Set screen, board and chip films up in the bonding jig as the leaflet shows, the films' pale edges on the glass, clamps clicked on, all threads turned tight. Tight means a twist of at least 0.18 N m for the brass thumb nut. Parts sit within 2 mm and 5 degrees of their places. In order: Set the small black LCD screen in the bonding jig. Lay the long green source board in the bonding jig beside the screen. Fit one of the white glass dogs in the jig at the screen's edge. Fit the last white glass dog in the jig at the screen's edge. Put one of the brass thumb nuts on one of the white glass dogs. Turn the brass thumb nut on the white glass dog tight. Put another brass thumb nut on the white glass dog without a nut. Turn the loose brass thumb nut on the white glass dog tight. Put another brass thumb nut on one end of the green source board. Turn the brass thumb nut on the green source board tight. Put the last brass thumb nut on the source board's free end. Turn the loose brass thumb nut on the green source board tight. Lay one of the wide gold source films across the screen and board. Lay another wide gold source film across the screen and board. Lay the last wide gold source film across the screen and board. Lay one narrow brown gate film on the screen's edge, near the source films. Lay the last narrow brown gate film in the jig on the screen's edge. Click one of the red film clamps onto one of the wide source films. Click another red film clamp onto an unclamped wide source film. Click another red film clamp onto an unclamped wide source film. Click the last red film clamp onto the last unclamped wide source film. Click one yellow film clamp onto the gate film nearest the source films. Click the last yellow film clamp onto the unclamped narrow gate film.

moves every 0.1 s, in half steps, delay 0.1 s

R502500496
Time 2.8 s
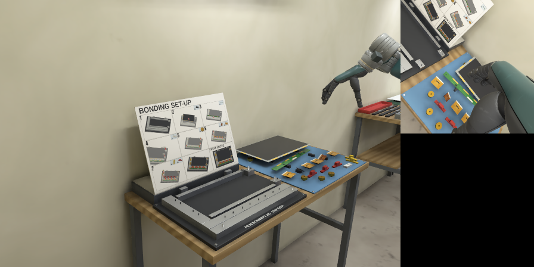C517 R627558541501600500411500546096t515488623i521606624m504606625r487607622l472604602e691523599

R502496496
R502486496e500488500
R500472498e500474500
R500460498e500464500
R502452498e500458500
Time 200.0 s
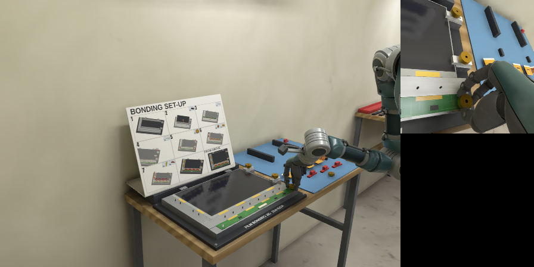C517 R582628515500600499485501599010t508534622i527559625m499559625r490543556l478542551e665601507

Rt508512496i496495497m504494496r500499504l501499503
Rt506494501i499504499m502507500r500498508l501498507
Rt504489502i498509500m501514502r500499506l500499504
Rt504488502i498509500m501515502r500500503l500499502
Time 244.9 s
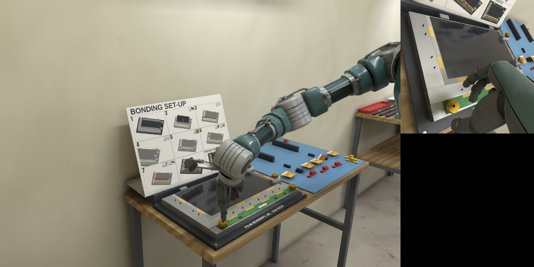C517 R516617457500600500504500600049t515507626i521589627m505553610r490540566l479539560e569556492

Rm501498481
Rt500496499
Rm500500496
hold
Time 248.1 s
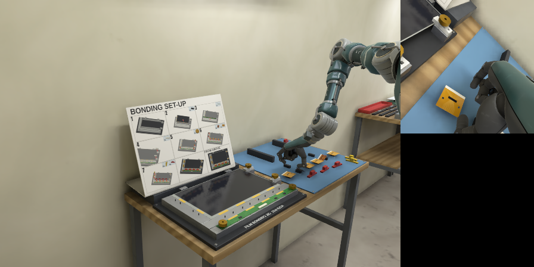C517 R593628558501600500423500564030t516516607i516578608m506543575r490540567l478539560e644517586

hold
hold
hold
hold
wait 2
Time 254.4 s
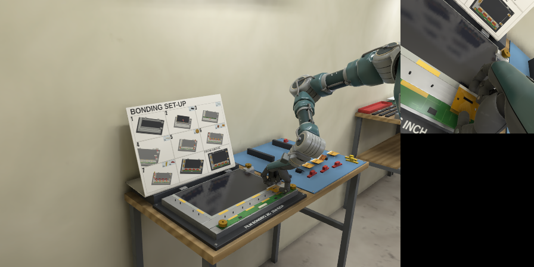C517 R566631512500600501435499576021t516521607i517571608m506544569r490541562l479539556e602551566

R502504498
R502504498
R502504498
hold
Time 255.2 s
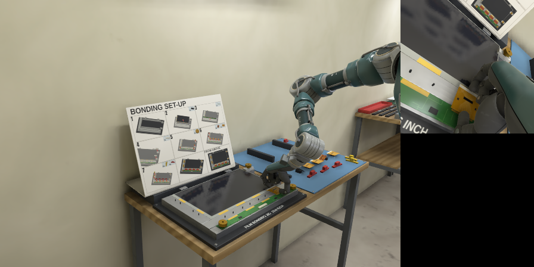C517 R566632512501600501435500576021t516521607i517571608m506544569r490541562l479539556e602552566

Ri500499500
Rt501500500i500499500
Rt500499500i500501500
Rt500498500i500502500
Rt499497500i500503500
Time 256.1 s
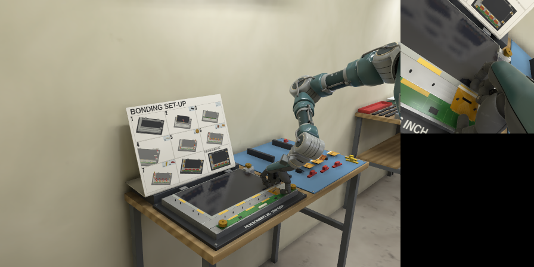C517 R566632512501600501435500576028t516517607i516577608m506543571r490541563l478539558e602552566

Rm500500502r500500502
hold
hold
R502488498t500499500
R502478498
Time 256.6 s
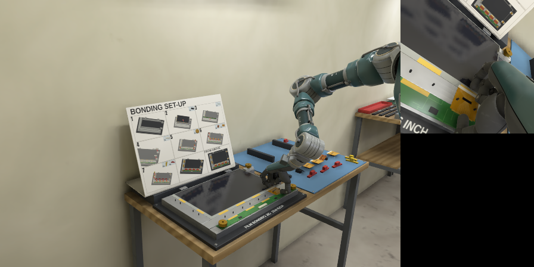C517 R566632512501600501435500576028t516517607i516577608m506543574r490541565l478539559e602552566

R502474498
R502478500
R502486500
hold
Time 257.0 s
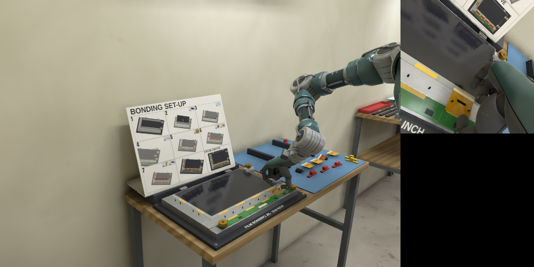C517 R566627513501600501435500576029t516516607i516577608m506543574r490541565l478539559e603550567

hold
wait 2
Re524520505
Re540538506
Re548544505
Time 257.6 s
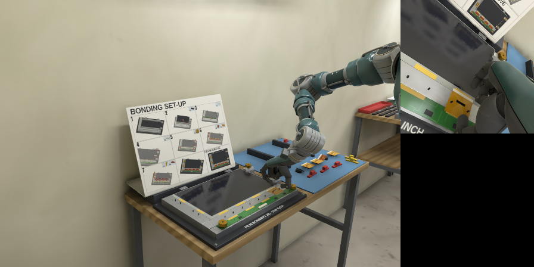C517 R566627512501600501435500576029t516516607i516577608m506543574r490541565l478539559e604551567

Re546542501
Re546542497
Re548544495
Re550544493
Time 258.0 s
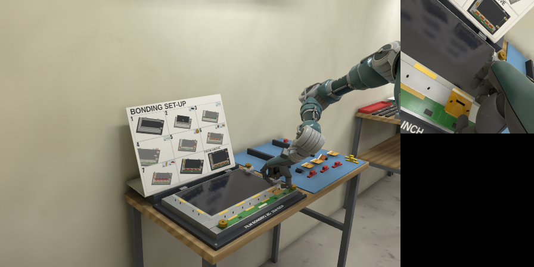C517 R566627512501600500435500576029t516516607i516577608m506543574r490541565l478539559e614561567

Re549544489
Re551546485
Re553548479
Re555548475
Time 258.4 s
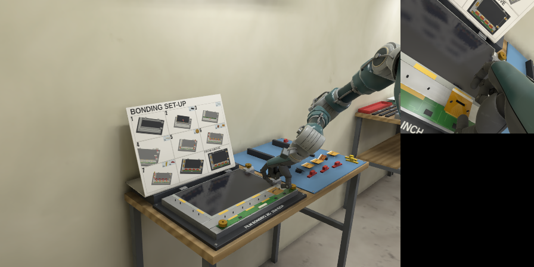C517 R566627512501600500435501576029t516516607i516577608m506543574r490541565l478539559e624571565

Re556548468
Re558550462
Re559550454
Re559550446
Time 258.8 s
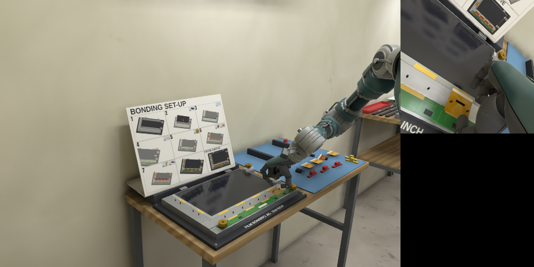C517 R566627512501600500435501576029t516516607i516577608m506543574r490541565l478539559e635581558

Re558548440
Re558548432
R502500500e555544424
Re553540417
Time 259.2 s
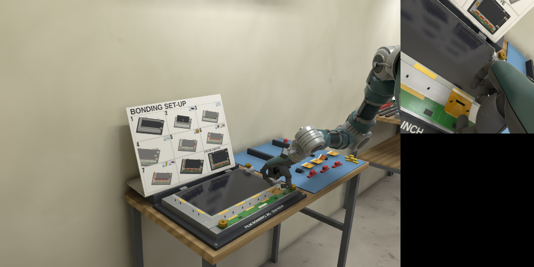C517 R566627512501600500435501576029t516516607i516577608m506543574r490541565l478539559e647591545

Re547534415
Re530522440
hold
hold
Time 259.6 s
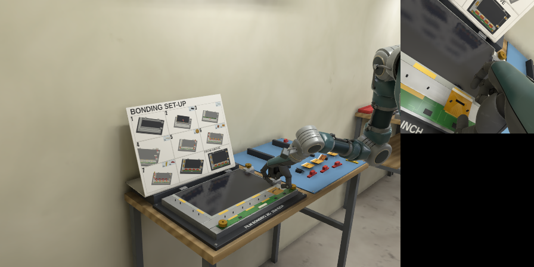C517 R567627512501600500435501576029t516516607i516577608m506543574r490541565l478539559e655598529

R502496500
R506476502
R513456509
R528454534
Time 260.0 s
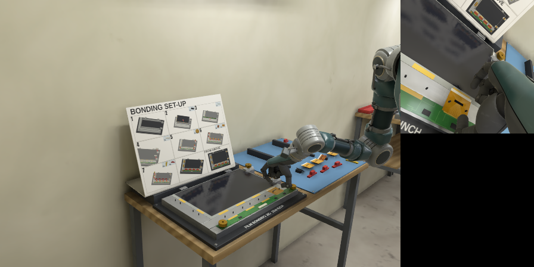C517 R567626513501600501435500576029t516516607i516577608m506543574r490541565l478539559e656599528

R548464561
R563480578
R567492582
R567498584e598434554
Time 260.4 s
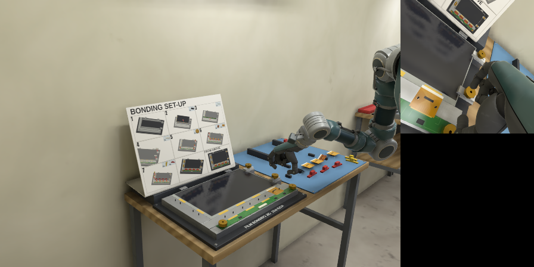C517 R575618524501600500435500576029t516516607i516577608m506543574r490541565l478539559e665594536

R565500584500498502500
R563500584
R565500584
R565498584
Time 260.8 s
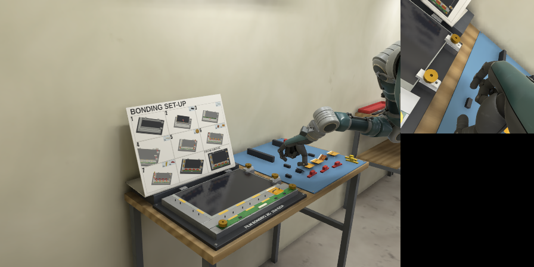C517 R589618542500600500434500575029t516516607i516577608m506543574r490541565l478539559e686579545

R565500584
R563500584e572446473
R563500584e563474444
R565500584502498500500e550494431
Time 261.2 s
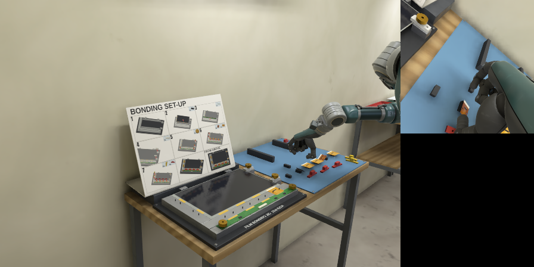C517 R603618560500600500434500575029t516516607i516577608m506543574r490541565l478539559e703564544

R563504582e536504436
R555524573e516524439
R542546558e498540442
R524554533e489538459
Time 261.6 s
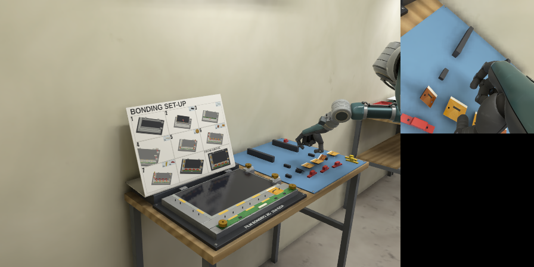C517 R616620577500600500433500574029t516516607i516577608m506543574r490541565l478539559e710565531

R509546511
R500528500
hold
hold
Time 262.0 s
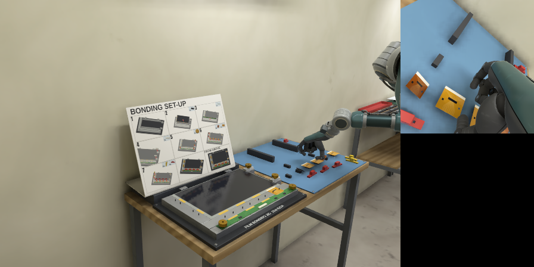C517 R620629582500600500433500574029t516516607i516577608m506543574r490541565l478539559e709570525

hold
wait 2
R496500498
hold
hold
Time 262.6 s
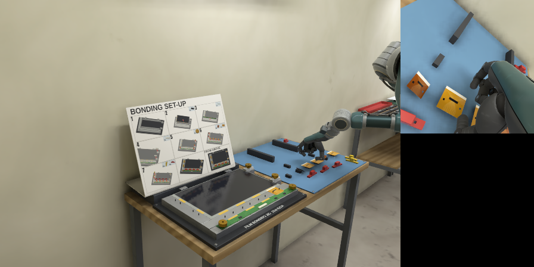C517 R619629582500600500433500574029t516516607i516577608m506543574r490541565l478539559e708571525

hold
R494512494498500500500
R489524491
R487530491
R489526491500500498500
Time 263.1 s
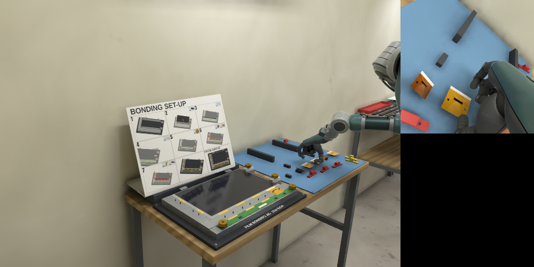C517 R618632581500600499433500574029t516516607i516577608m506543574r490541565l478539559e707572525

R494524494
R498522496
hold
R500504498
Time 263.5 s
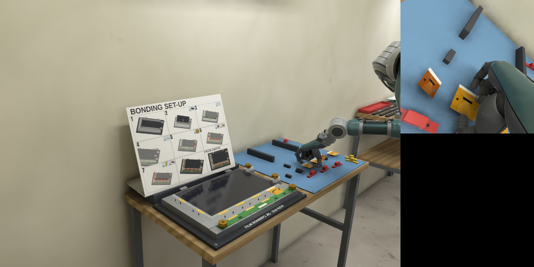C517 R617637580501600499433501574029t516516607i516577608m506543574r490541565l478539559e705575523

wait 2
Rt500502500i500497500
Rt501505500i501495500
Ri501495500
Rt501505500i501495500
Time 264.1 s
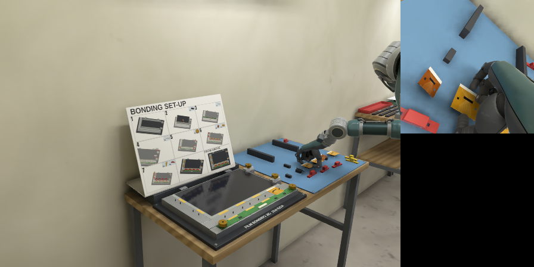C517 R617638580501600499433501574026t516518607i516575608m506543574r490541565l478539559e705575523

Rt500499500i500499500
Rt500500499i500498499m500500499r500500499l501500499
Ri500499499m500500497r500500498l501500498
Rt500502500i500498500r500500497
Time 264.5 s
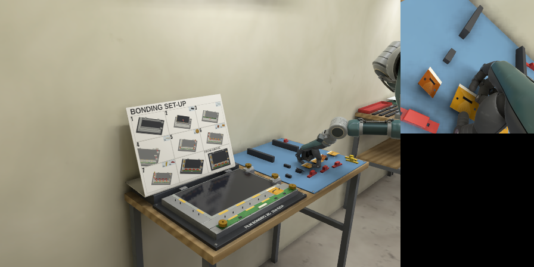C517 R617637580501600499433501574023t517520606i517571607m506543573r490541565l479539559e705575523

Rt500502500i500499500m500500497l500500498
Rt500501500r500500498
hold
Rm500500499
R498500498
R498494498
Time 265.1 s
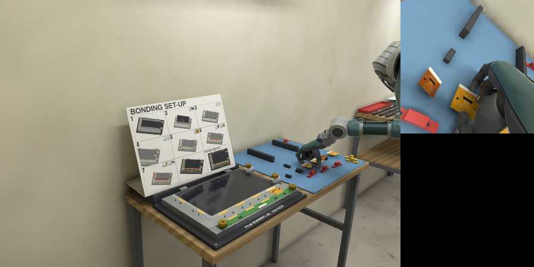C517 R617637580501600499433501574022t517521606i517571607m506543570r490541562l479539556e705575523

R498472498
R498448498t500502500i500498500
R491422489
R480412475
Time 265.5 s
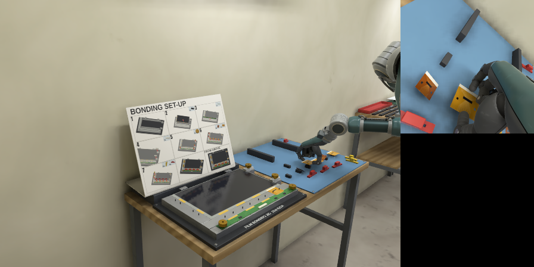C517 R617632580501600499433501575022t517521607i517571608m506544569r490541562l479539556e706573524

R459434448
R441466425
R431488414
R428496412e445554491
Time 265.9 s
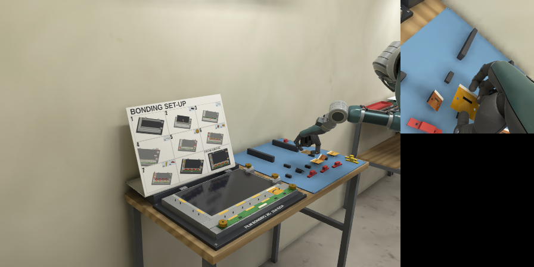C517 R610619571501600499433501574021t516521607i517571608m506544569r490541562l479539556e704575525

R428500412e439554490
R428500412e436548500
R426500410e432544506
R428500410e426542507
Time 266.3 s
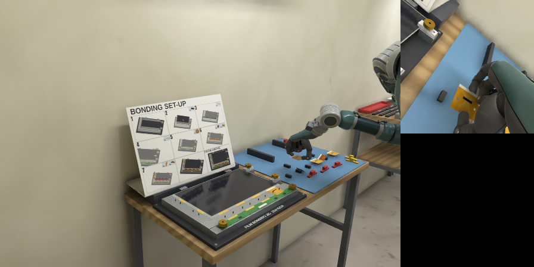C517 R595618553501600499433501574021t516521607i517571608m506543569r490541562l479539556e692586523

R428500412e421546493
R430500412e416546475
R428500410500500502500e413538485
R430498410e412528495
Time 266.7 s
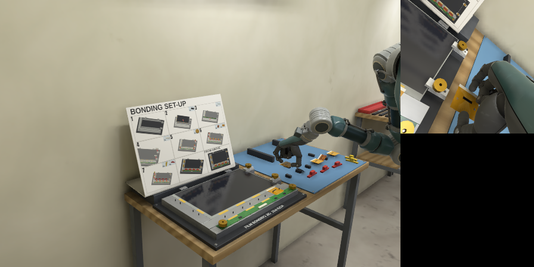C517 R580618535501600500433501574021t516521607i517571608m506544569r490541562l479539556e675596521

R431500414e407526488
R430500412e403520490
R430500410e401514486
R433502414e403506490
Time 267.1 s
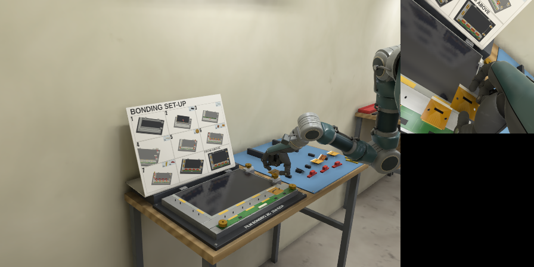C517 R565618517500600500433500574021t516521607i517571608m506543569r490541562l479539556e656601519

R441522424e427504481
R452544439e454502477
R474552462e480500493
R491546483e491496519
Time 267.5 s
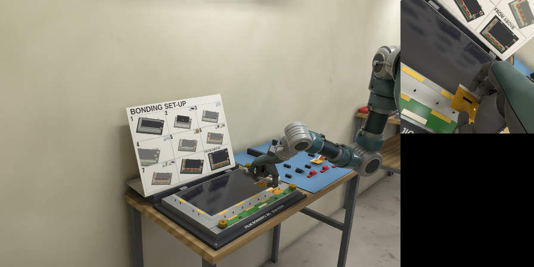C517 R552623501500600500433500574021t516521607i517571608m506543569r490541562l479539556e640602515

R502528496e499496520
R502510500e501498510
hold
hold
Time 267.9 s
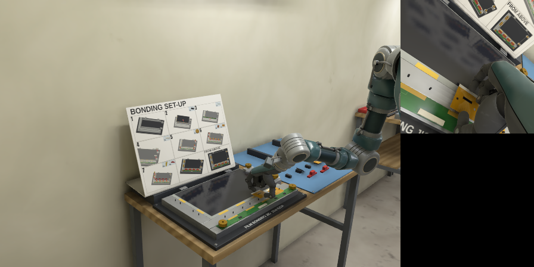C517 R551630499500600500433500574021t516521607i517571608m506543569r490541562l479539556e639602518

hold
hold
R504498500
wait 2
R504500498
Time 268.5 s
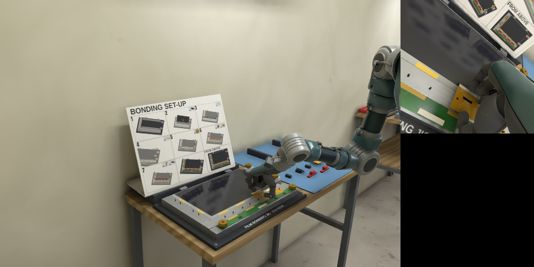C517 R551629499500600500433500574021t516521607i517571608m506543569r490541562l479539556e639602518

hold
hold
R504500498502500498500
R506502496504500496500
R504504496
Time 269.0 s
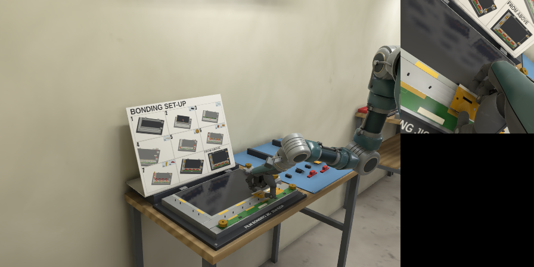C517 R551630499500600500433500574021t516521607i517571608m506543569r490541562l479539556e640602518

R504506498502500498500
hold
hold
hold
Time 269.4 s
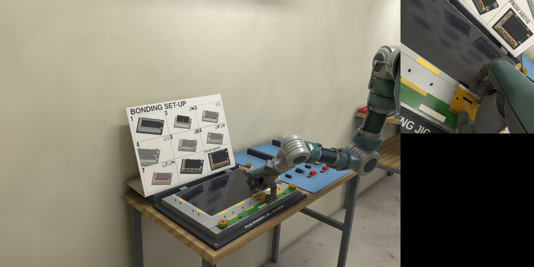C517 R552631499502600502433500574021t516521607i517571608m506543569r490541562l479539556e639602518

R500500498498502500500
hold
R500502498
R500504498
R502504498
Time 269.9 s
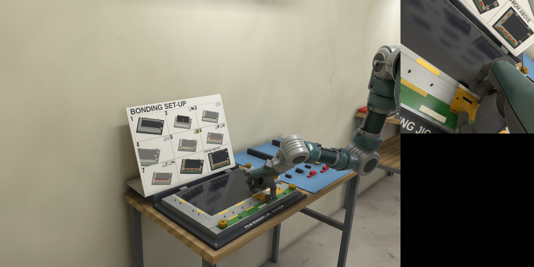C517 R551631499502600501434501575021t516521607i517571608m506543569r490541562l479539556e639602517

R502504498
hold
R502502498
hold
